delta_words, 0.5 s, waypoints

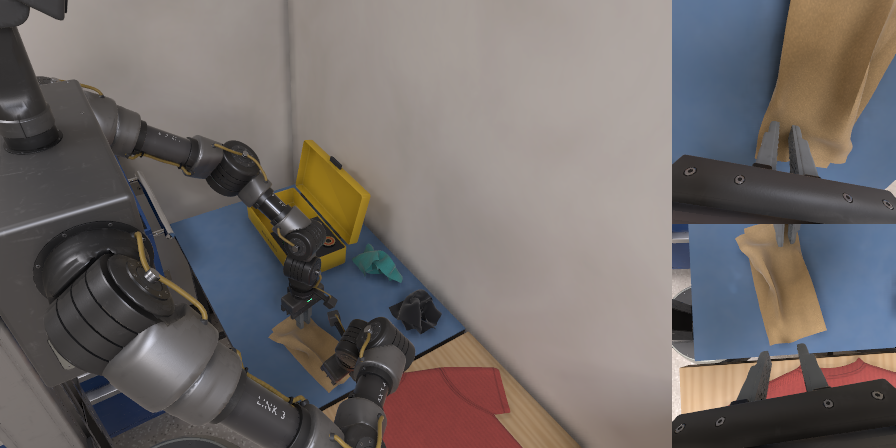R 39 969 631, -13 93 35, 76 -13 63, 34. L -58 1059 833, 0 100 0, -71 -1 -71, 14. Base. Camera 1072, 2 65 76, 100 -3 0

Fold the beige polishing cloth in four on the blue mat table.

R right 1 away 1 tipnear 1 L right 4 up 10 away 4 ccw 3 tipright 1 open 1 B500500500
